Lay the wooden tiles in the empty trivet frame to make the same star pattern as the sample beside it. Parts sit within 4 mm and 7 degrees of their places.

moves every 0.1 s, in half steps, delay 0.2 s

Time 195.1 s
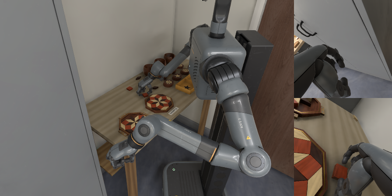C537 R492716546499600500404499473020t517521608i526571609m506544575r487540567e588624582 L472675373500600499599500516013t517474608i526433609m506456574r487460567e581641347

Ri500495500
Rt500499499i500498499
Rt500502499i500496498m500500498r500500498
Rt501506498i500494497m500500497r500500497
Rt501507498m500500497
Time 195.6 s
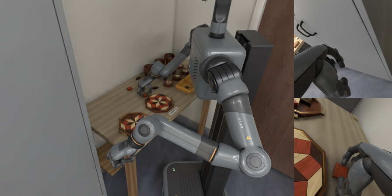C537 R492716546499600500404499473016t517523608i526567609m506544575r487540567e588624582 L472675373500600499599500516013t517474608i526433609m506456574r487460567e581641347

Rt501508497i500492497m500500497r500500497
Rm500500497r500500497
Rm500500497r500500497
Rm500500497r500500497
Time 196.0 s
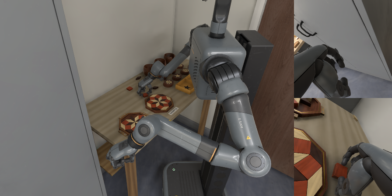C537 R492716546499600500404500473015t517524608i526567609m506544571r487540563e588624582 L472675373500600499599500516013t517474608i526433609m506456574r487460567e581641347

R500498500
R500490500m500500497r500501497
R499476498
R495458482500494500500m500500497
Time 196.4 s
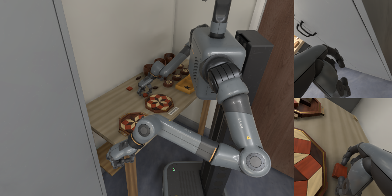C537 R492715546499600500404499473015t518524608i526567609m506544567r487540559e588623582 L472675373500600499599500516013t517474608i526433609m506456574r487460567e581641347

R489448460500488500500i499491496m500501498r500501499e476462518
R482458434500484500500e463488511
R475476413500482500500e458522503
R472490404500482500500e452548492
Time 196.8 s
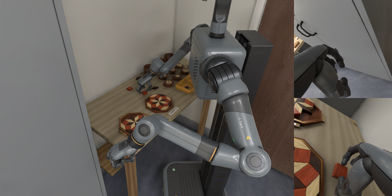C537 R490706541499600500406499467015t518524608i526567609m506545564r487542557e583618585 L472675373500600499599500516013t517474608i526433609m506456574r487460567e581641347

R472496404500482500500e449556487
R471500402498482501500e445560480
R471500402498482501500e443562475
R472502404500482500500
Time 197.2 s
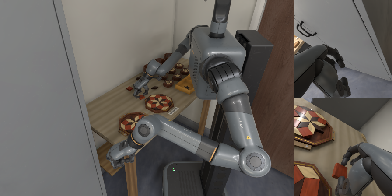C537 R484705520499600500411499455016t518524608i526567609m506545564r487542557e572630582 L472675373500600499599500516013t517474608i526433609m506456574r487460567e581641347

R475508404500482500500
R476514411500482500500
R478516423498484501500
R483514445498490501500
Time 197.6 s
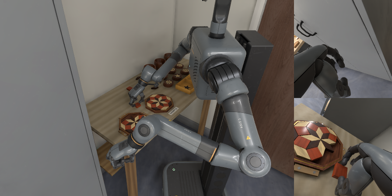C537 R479706502499600500417499444016t518524608i526567609m506545564r487542557e562640576 L472675373500600499599500516013t517474608i526433609m506456574r487460567e581641347

R491510466500494500500
R497504486500496500500
hold
hold
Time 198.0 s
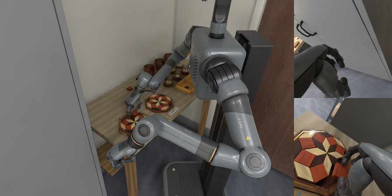C537 R475709489499600501422500437016t518524608i526567609m506545564r487542557e554647570 L472675373500600499599500516013t517474608i526433609m506456574r487460567e581641347

hold
R500500500
R500502500501502502500
R501508502502502504500
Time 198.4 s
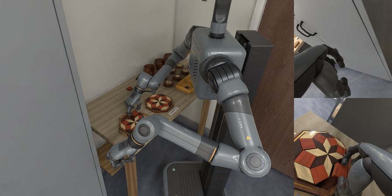C537 R475709488499600500422499437016t518524608i526567609m506545564r487542557e554647569 L472675373500600499599500516013t517474608i526433609m506456574r487460567e581641347

R503512501502502504500
R503512501
R501510497
R500508496
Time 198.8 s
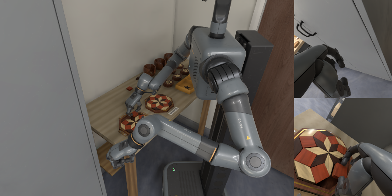C537 R475711489497600501422499438016t518524608i526567609m506545564r487542557e555649568 L472675373500600499599500516013t517474608i526433609m506456574r487460567e581641347

R501508493
R501510497
R500508500
hold
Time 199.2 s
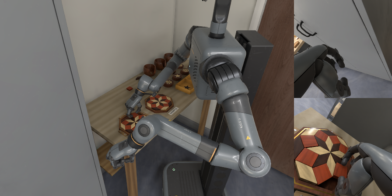C537 R475713488497600501422499438016t518524608i526567609m506545564r487542557e555650567 L472675373500600499599500516013t517474608i526433609m506456574r487460567e581641347

hold
Rt500505498i499493497r500501499
Rt500502499i500498499r500501500
Rt500499500i500501500r500499500
Rt500498500r500499501
Rt500497500i500502500
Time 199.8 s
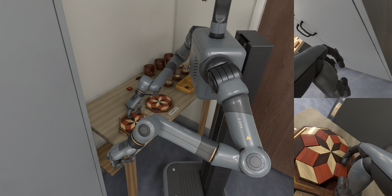C537 R475713488497600501422498438016t517524608i526568609m506545564r486543557e555650567 L472675373500600499599500516013t517474608i526433609m506456574r487460567e581641347

Rt500497500i500503500
Ri500504500
hold
hold
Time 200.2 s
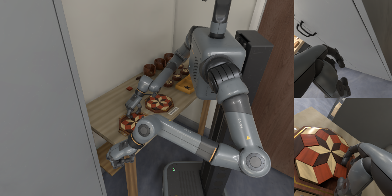C537 R475713488497600501422499438020t517521608i526570609m506545564r487542557e555650567 L472675373500600499599500516013t517474608i526433609m506456574r487460567e581641347

hold
R500488500500502500500
R500474504500508500500t500499500i500502501
R497462520500520500500i500502500m500499504r500499503
R496462539500530500500i500501500m500499507r500499505
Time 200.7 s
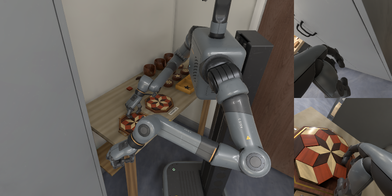C537 R475713488497600501421499438022t517520608i526572609m506545564r487542557e556650567 L472675373500600499599500516013t517474608i526433609m506456574r487460567e581641347

R496472555500536500500m500499507r500498506
R494484563500536500500i500499500m500500506r500499506
R491494567500536500500m500500504r500500504
R492498568499536498500m500500503
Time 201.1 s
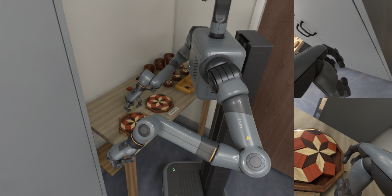C537 R474705497497600502409498458023t517519608i526573609m506544571r487540563e563649569 L472675373500600499599500516013t517474608i526433609m506456574r487460567e581641347

R494502567499536498500
R494502567500536500500r500500501e526496502
R492500568500536500500
R492500568502536499500
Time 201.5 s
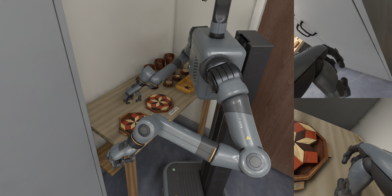C537 R473704512499600501401499484022t517519608i526573609m506544575r487540566e570649570 L472675373500600499599500516013t517474608i526433609m506456574r487460567e581641347

R494502567502538499500
R492500568500538500500
R492500568500536500500
R493500566500536500500
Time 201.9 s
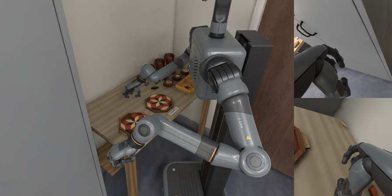C537 R471705527499600501401499512022t517519608i526573609m506544575r487540567e575649569 L472675373500600499599500516013t517474608i526433609m506456574r487460567e581641347

R493502566500536500500
R492502568500536500500e502504495
R492500568500536500500e498504496
R492502568500536500500e496508493
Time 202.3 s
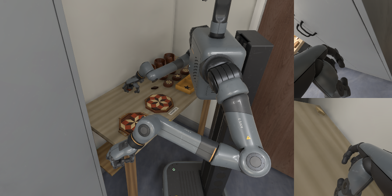C537 R470704541499600500408499539022t517519608i526573609m506544575r487540567e576651567 L472675373500600499599500516013t517474608i526433609m506456574r487460567e581641347

R493504566500536500500e492510490
R493504566502536499500
R494508567502536499500
R493512566500536500500
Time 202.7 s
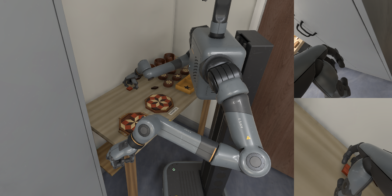C537 R468705556500600500422500562022t517519608i526573609m506544575r487540567e575653565 L472675373500600499599500516013t517474608i526433609m506456574r487460567e581641347

R494512551500528500500
R495508532501518502500
R498504517501510502500
hold
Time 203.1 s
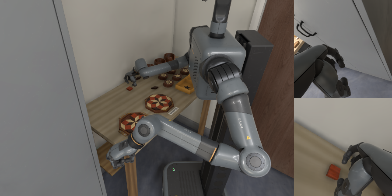C537 R467707568500600500438500579022t517519608i526573609m506544575r487540567e572655563 L472675373500600499599500516013t517474608i526433609m506456574r487460567e581641347

hold
hold
R497506495
R493512492502500499500
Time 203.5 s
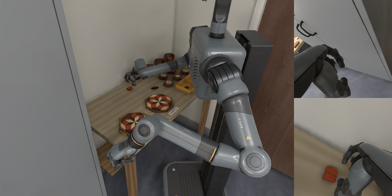C537 R467708570499600500440500580022t517519608i526573609m506544575r487540567e572655563 L472675373500600499599500516013t517474608i526433609m506456574r487460567e581641347

R491526491
R491536491501500497500
R494530494
R499520498e496500500
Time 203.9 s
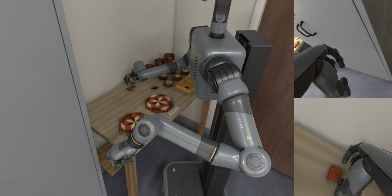C537 R465713568500600501441500580022t517519608i526573609m506544575r487540567e570657561 L472675373500600499599500516013t517474608i526433609m506456574r487460567e581641347

R500510500
hold
R500500500
Rt500503500i500497500
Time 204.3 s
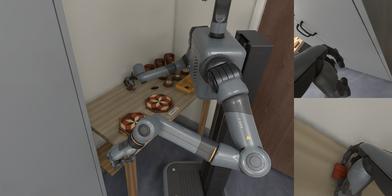C537 R465716568501600501441500580022t517519608i526573609m506544575r487540567e569657561 L472675373500600499599500516013t517474608i526433609m506456574r487460567e581641347

Rt500505500i499495500
Ri499495500
Rt500503500i499495500
Rt500502500i499495500
Rt500499500i500498499
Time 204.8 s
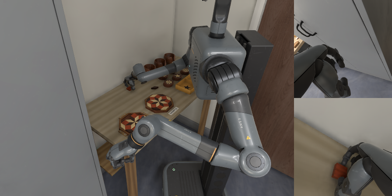C537 R465716568501600501441500580016t517523608i526568609m506544575r487540567e569657561 L472675373500600499599500516013t517474608i526433609m506456574r487460567e581641347

Rt501503498i500496497m500500498r500500498
Rt501506497i500494496m500500497r500500497
Rm500500497
Rt500507498i499491497m500500497r500500497
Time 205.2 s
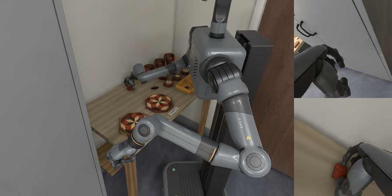C537 R465716568501600501441500580015t518523608i526567609m506544573r487540565e569657561 L472675373500600499599500516013t517474608i526433609m506456574r487460567e581641347

Rm500500497r500500497
Rm500500497r500500497
hold
R500500500t501507497m500500497r500500497
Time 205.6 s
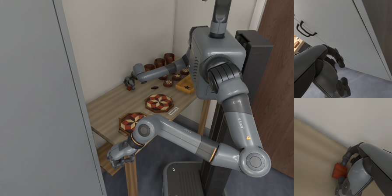C537 R465716568501600501441500580015t517524608i526567609m506544570r487540562e569657561 L472675373500600499599500516013t517474608i526433609m506456574r487460567e581641347

R500490500
R500476496500498500500
R500456479500490500500m500500497r500501498
R502446458500482500500
R503458430500476500500
